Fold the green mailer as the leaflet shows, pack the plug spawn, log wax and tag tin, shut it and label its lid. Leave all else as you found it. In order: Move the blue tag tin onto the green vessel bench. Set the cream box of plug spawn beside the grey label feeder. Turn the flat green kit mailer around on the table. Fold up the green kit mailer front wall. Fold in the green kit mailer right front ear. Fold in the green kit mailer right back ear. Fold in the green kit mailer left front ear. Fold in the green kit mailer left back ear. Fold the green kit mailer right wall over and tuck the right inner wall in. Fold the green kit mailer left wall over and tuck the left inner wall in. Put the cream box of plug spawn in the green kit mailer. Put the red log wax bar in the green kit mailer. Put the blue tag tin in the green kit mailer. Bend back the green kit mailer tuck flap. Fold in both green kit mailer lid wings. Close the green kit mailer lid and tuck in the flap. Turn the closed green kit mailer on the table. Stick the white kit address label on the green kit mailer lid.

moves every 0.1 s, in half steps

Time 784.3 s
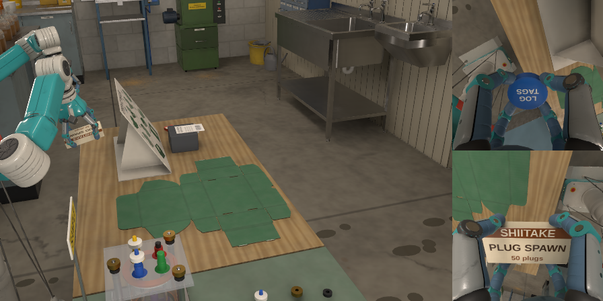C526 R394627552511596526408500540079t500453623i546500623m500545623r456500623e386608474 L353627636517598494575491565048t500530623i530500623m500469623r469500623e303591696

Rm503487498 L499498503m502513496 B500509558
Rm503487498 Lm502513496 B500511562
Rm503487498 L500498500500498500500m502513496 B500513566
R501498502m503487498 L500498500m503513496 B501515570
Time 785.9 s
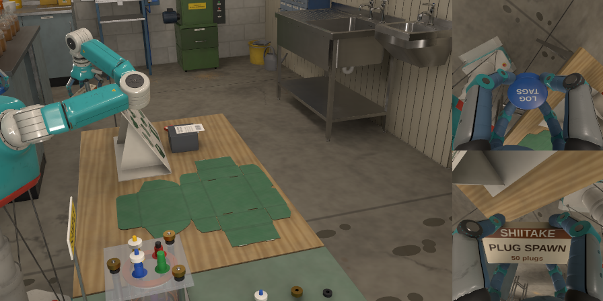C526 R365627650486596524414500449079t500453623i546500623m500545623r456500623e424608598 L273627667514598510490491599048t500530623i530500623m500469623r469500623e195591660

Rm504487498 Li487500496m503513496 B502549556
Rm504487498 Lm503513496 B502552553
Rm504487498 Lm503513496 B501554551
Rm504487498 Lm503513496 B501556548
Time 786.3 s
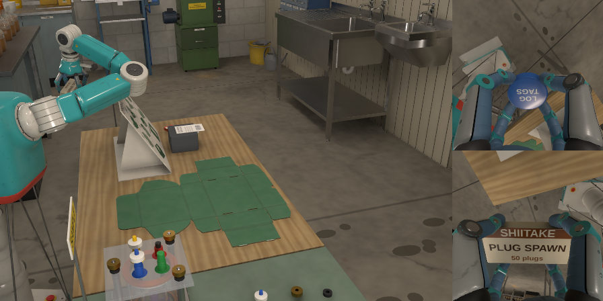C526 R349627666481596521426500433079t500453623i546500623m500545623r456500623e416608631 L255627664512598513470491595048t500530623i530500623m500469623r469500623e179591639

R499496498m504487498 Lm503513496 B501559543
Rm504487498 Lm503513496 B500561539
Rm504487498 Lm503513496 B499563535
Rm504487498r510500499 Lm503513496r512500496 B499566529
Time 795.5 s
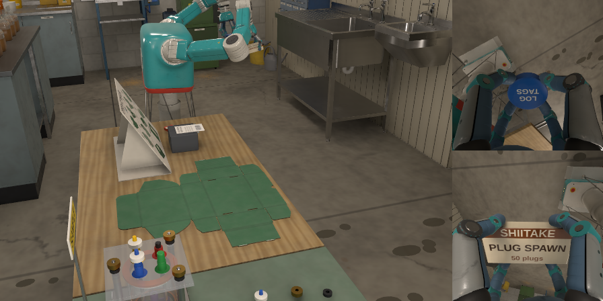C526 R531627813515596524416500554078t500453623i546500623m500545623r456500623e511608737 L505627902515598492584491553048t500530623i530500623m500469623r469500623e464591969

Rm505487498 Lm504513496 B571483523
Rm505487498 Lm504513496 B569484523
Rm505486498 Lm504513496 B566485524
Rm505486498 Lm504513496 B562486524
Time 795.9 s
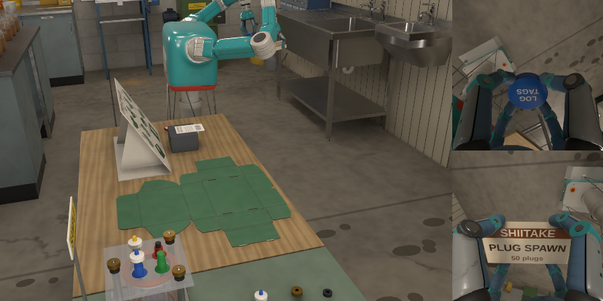C526 R561627819515596524416500554078t500453623i546500623m500545623r456500623e540608743 L534627909515598492584491553048t500530623i530500623m500469623r469500623e493591975

R496496499m505486498 Lm504513496 B558487524
Rm505486498 Lm504513496 B552488524
Rm505486498 Lm504513496 B547489524
Rm505486498 Lm504513496 B541489524
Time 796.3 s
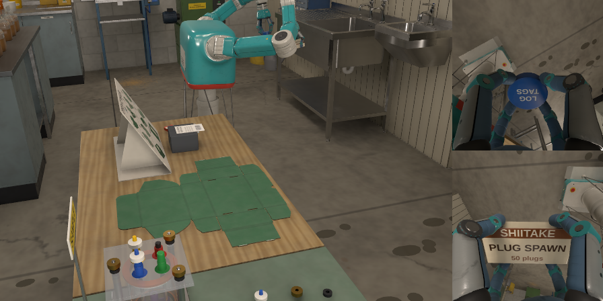C526 R581627823515596524416500554078t500453623i546500623m500545623r456500623e562608747 L554627913515598492584491553048t500530623i530500623m500469623r469500623e515591980

Rm505486498 Lm504513496 B535490524
Rm505486498 Lm504513496 B528490524
Rm505486498 Lm504513496 B521490524
Rm505486498 Lm504513496 B514491524
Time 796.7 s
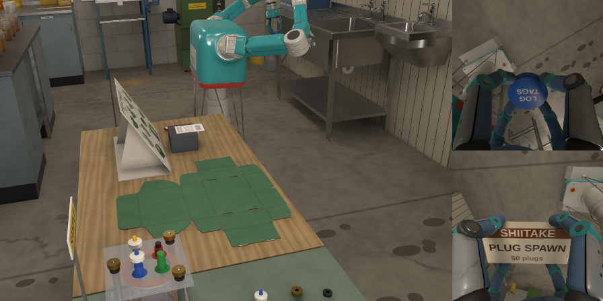C526 R595627827515596524416500554078t500453623i546500623m500545623r456500623e575608750 L568627916515598492584491553048t500530623i530500623m500469623r469500623e527591982

Rm505486498 Lm504513496 B507491522
Rm505486498 Lm504513496 B504492512
Rm505486498 Lm504513496 B506493497
Rm505486498 Lm504513496 B512493487
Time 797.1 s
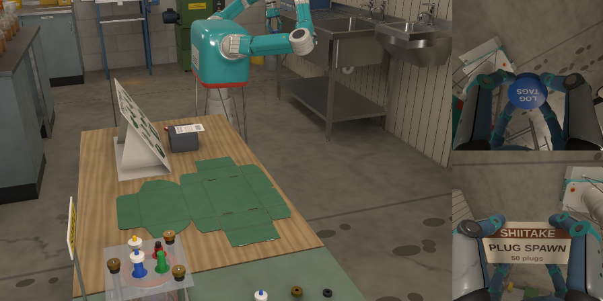C526 R597627830514596524414500551078t500453623i546500623m500545623r456500623e580608753 L568627919516598492582491556048t500530623i530500623m500469623r469500623e527591984

Rm505486498 Lm504513496 B518492480
Rm505486498 Lm504513496 B523492479
R500498500m505486498 Lm504513496 B528491481
Rm505486498 Lm504513496 B533490480
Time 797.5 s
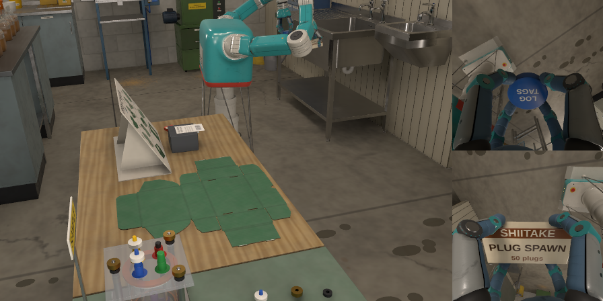C526 R604627820517596522421500561078t500453623i546500623m500545623r456500623e577608745 L585627911515598490589491546048t500530623i530500623m500469623r469500623e551591981

R501498497m505486498 L502498499m504513496 B538489474
Rm505486498 Lm504513496 B543488468
Rm505486498 Lm504513496 B547487462
Rm505486498 Lm504513496 B551486458
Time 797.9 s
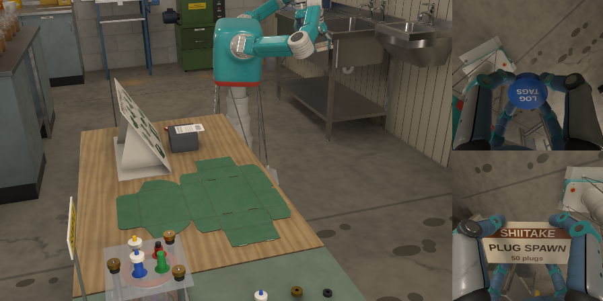C526 R615627805520596519431500572078t500453623i546500623m500545623r456500623e577608736 L610627899513598488594491532048t500530623i530500623m500469623r469500623e587591973

Rm505486498 Lm504513496 B556484453
Rm505486498 L501498497m504513496 B559483449
Rm505486498 Lm504513496 B563482446
Rm505486498 Lm504513496 B566480444
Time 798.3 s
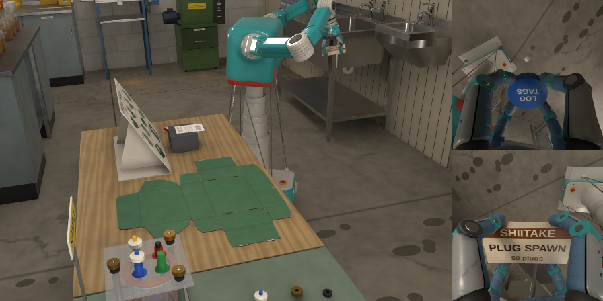C526 R626627784524596515448500585078t500453623i546500623m500545623r456500623e575608724 L641627876510598486599491511048t500530623i530500623m500469623r469500623e633591953

R499498498m505486498 Lm504513496 B568479442
R499498498500502500500m505486498 Lm504513496 B570477439
Rm505486498 Lm504513496 B572476438
Rm505486498 Lm504513496 B572474438
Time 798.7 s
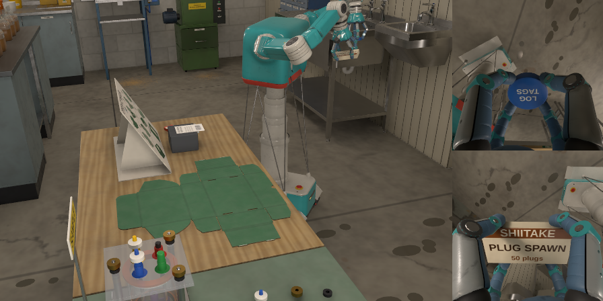C526 R634627757527596508470500595078t500453623i546500623m500545623r456500623e570608711 L671627842507598484599491487048t500530623i530500623m500469623r469500623e682591920

Rm505486498 L499498498m504513496r511501497 B572473437
Rm505486498 Li487501496m504513496r511501497 B572471439
Rm505486498 Li487501496m504513496r511501497 B570469440
Rm505486498 Li487501496m504513496r511501497 B568468441
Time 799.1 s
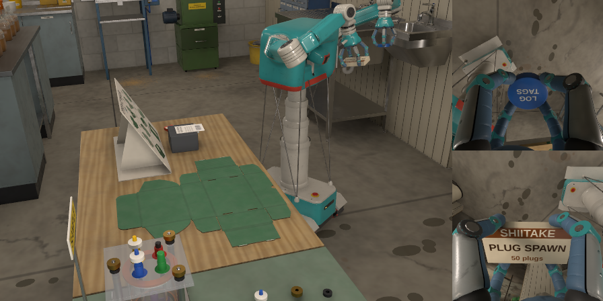C526 R636627727528596501495500600078t500453623i546500623m500545623r456500623e562608699 L693627801502598483593491463048t500530623i530500623m500469623r469500623e722591873

Rm505486498r509500499 Li487501496m504513496r511501497 B567466444
Rm505486498 Li487501496m504513496r511501497 B564464447
Rm505486498 Li487501496m504513496r511501497 B560463449
Rm505486498 Li487501496m504513496r511501497 B557461454
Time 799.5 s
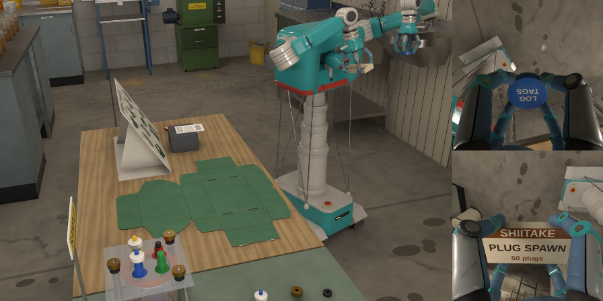C526 R631627700527596495518500598078t500453623i546500623m500545623r456500623e553608690 L703627759498598483582491443048t500530623i530500623m500469623r469500623e749591822

R498498501m505486498 Li487501496m504513496r511501497 B554459460
Rm505486498 Li487501496m504513496r511501497 B549458463
Rm505486498 Li487501496m504513496r511501497 B545457467
Rm505486498 Li487501496m504513496r511501497 B540455474
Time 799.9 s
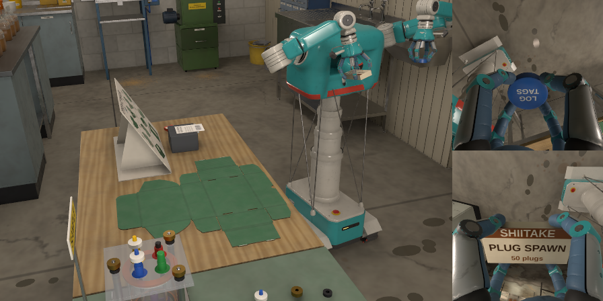C526 R625627682526596491534500594078t500453623i546500623m500545623r456500623e545608683 L705627728495598483571491430048t500530623i530500623m500469623r469500623e762591778

Rm505486498 Li487501496m504513496r511501497 B535454480
Rm505486498 Li487501496m504513496r511501497 B529453485
Rm505486498 Li487501496m504513496r511501497 B524452491
Rm505486498 L498496505i487501496m504513496r511501497 B518451498
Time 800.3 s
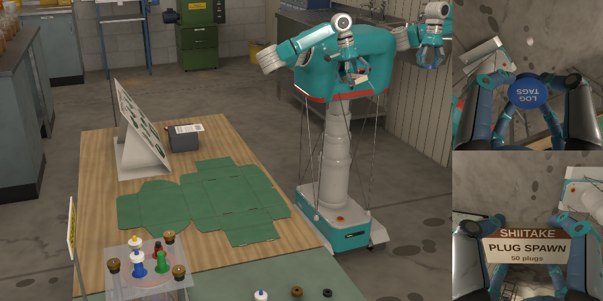C526 R617627667525596487546500589078t500453623i546500623m500545623r456500623e539608680 L704627702493598484561491422048t500530623i530500623m500469623r469500623e766591749

Rm505486498 Li487501496m504513496r511501497 B512450504
Rm505486498 Li487501496m504513496r511501497 B506449511
R499494504500498500500m505486498 Li487501496m504513496r511501497
Rm505486498 L500496506i487501496m504513496r511501497 B502448521
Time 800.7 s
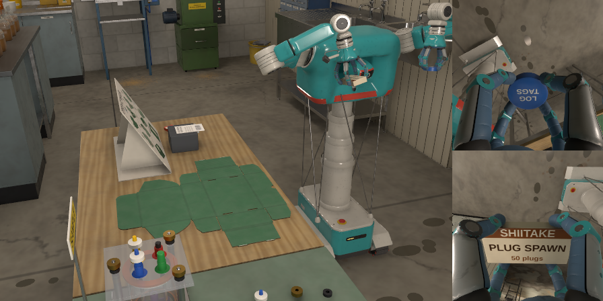C526 R618627662525596488545500589078t500453623i546500623m500545623r456500623e541608675 L705627698494599484561491422048t500530623i530500623m500469623r469500623e767591745

Rm505486498 Li487501496m504513496r511501497 B509450500
Rm505486498r510500499 Li487501496m504513496r511501497 B522451500
Rm505486498 Li487501496m504513496r511501497 B531453517
Rm505486498 Li487501496m504513495 B539454520
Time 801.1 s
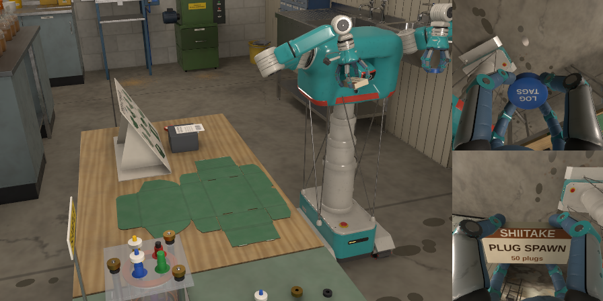C526 R615627656525596487548499588078t500453623i546500623m500545623r456500623e539608670 L703627688493598484558491419048t500530623i530500623m500469623r469500623e768591731

Rm505486498 Li487501496m504513495 B546455522
Rm505486498 Li487501496m504513496r511501497 B553456522
R501500497m505486498 Li487501496m504513496r511501497 B559457522
Rm505486498 Li487501496m504513496r511501497 B563458522
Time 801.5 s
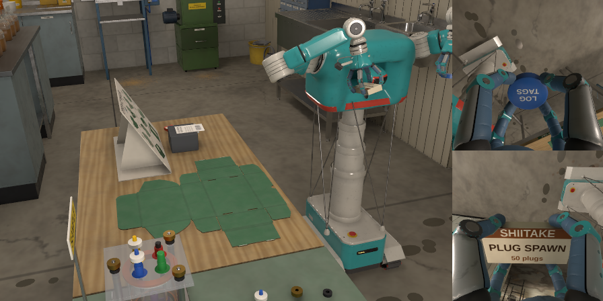C526 R623627632524596487548500587078t500453623i546500623m500545623r456500623e545608648 L710627664493598484558491419048t500530623i530500623m500469622r469500623e774591709

Rm505486498 Li487501496m504513496r511501497 B566459522
Rm505486498 Li487501496m504513496r511501497 B569460522
Rm505486498 Li487501496m504513496r511501497 B569461522
Rm505486498 L502498499i487501496m504513496r511501497 B567462522
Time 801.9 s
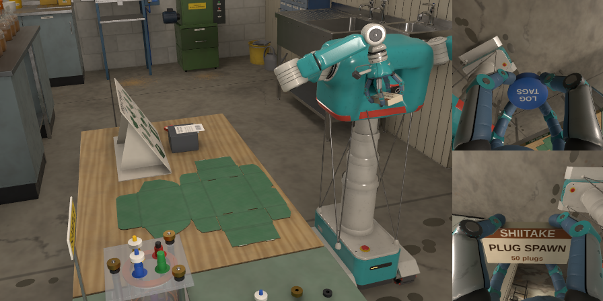C526 R630627604524596487549500587078t500453623i546500623m500545623r456500623e553608619 L718627636493598484558491419048t500530623i530500623m500469622r469500623e782591681

Rm505486498 Li487501496m504513496r511501497 B565463522
Rm505486498 Li487501496m504513496r511501497 B561464523
Rm505486498 Li487501496m504513496r511501497 B555465523
Rm505486498 Li487501496m504513496r511501497 B548466523
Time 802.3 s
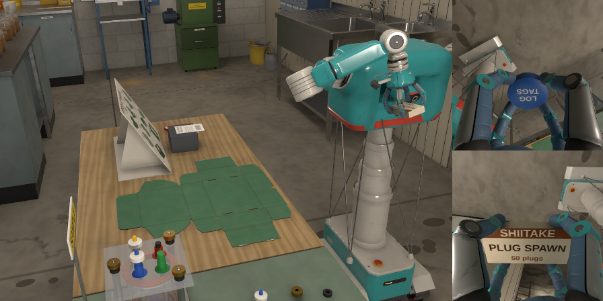C526 R637627581524596487549500587078t500453623i546500623m500545623r456500623e560608594 L724627613493598484558491419048t500530623i530500623m500469622r469500623e789591655

Rt500507500m505486498 Li487501496m504513496r511501497 B541467523
Rm505486498 Li487501496m504513496r511501497 B533467523
Rm505486498 Li487501496m504513496r511501497 B524467523
Rm505486498 Li487501496m504513496r511501497 B515467523
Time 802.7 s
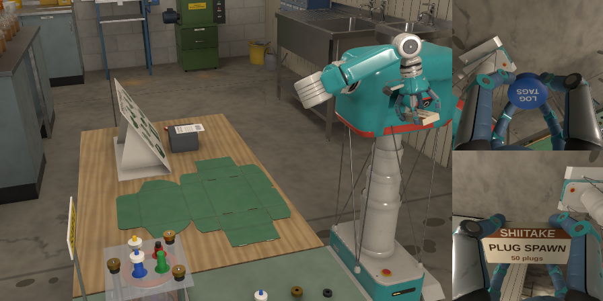C526 R641627564524596487549499587078t500453623i546500623m500545623r456500623e564608580 L729627596493598484558491419048t500530623i530500623m500469622r469500623e793591641

Rm505486498 Li487501496m504513496r511501497
Rm505486498 Li487501496m504513496r511501497
Rm505486498 Li487501496m504513496r511501497
Rm505486498 Li487501496m504513496r511501497
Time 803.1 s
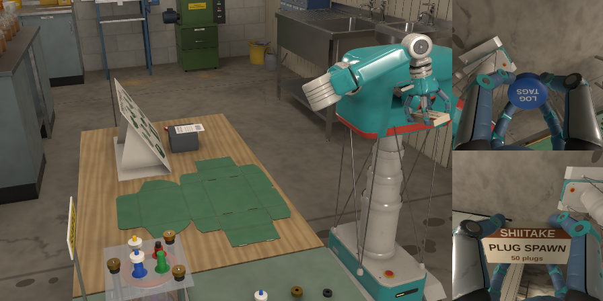C526 R647627562525596488544500590078t500453623i546500623m500545623r456500623e568608574 L733627598493598484562491422048t500530623i530500623m500469622r469500623e794591646

Rm505486498 Li487501496m504513496r511501497
Rm505486498 Li487501496m504513496r511501497
Rm505486498 Li487501496m504513496r511501497
Rm505486498 Li487501496m505513496r511501496
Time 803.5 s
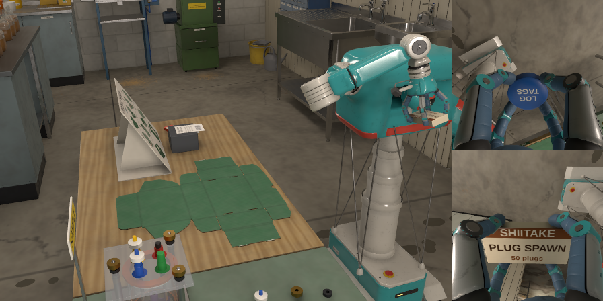C526 R645627562525596488545500589078t500453623i546500623m500545623r456500623e567608575 L732627597493598484561491421048t500530623i530500623m500469622r469500623e794591644

Rm505486498 Li487501496m505513496r511501496
Rm505486498 Li487501496m505513496r511501497
Rm505486498 Li487501496m505513496r511501497 B500500499
Rm505486498 Li487501496m505513496r511501497 B501500494
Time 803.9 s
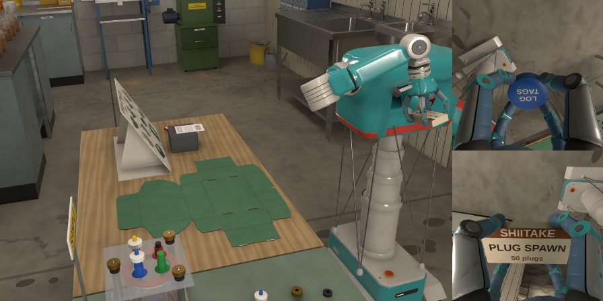C526 R646627562525596488545500589078t500453623i546500623m500545623r456500623e568608574 L732627597493598484561491421048t500530623i530500623m500469622r468500622e794591644

Ri486501499m505486498 Li487501496m505513496r511501497 B503500486
Rm505486498 Li487501496m505513496r511501497 B505500477
R497496503m505486498 Li487501496m505513496r511501497 B507499471
Rm505486498 Li487501496m505513496r511501497 B510497464
